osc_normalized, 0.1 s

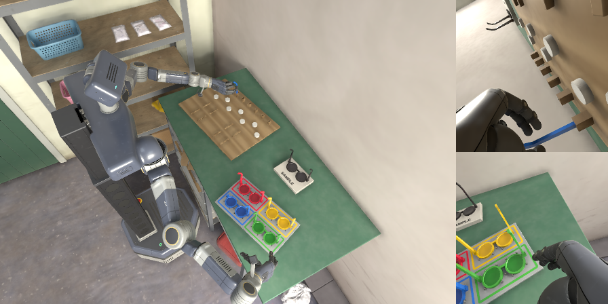R 256 -688 126, 20 71 -67, 84 -48 -26, 96, tips 15 -12 123, 21 106 124, 4 106 125, -13 107 122, -28 104 102. L 713 162 96, 97 -4 -22, 4 100 0, 19, tips 15 -30 124, 24 -64 125, 6 -64 125, -10 -40 66, -21 -39 60. Base. Camera 5 -861 1274, 30 46 -83, 84 -54 0

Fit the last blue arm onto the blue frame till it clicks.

[0.000, 0.000, 0.000, 0.000, 0.000, 0.000, -1.00, 0.000, 0.000, 0.000, 0.000, 0.000, 0.000, 0.000, 0.000, 0.000, 0.000, 0.000, 0.000, 0.000, 0.000, 0.000, 0.029, -0.003, 0.000, 0.000, 0.000, 0.000, 0.60, 0.000, 0.000, 0.000, 0.000, 0.000, 0.000, 0.000, 0.000, 0.000, 0.000, 0.000, 0.000, 0.000, 0.000, 0.000, 0.000, 0.000, 0.000]
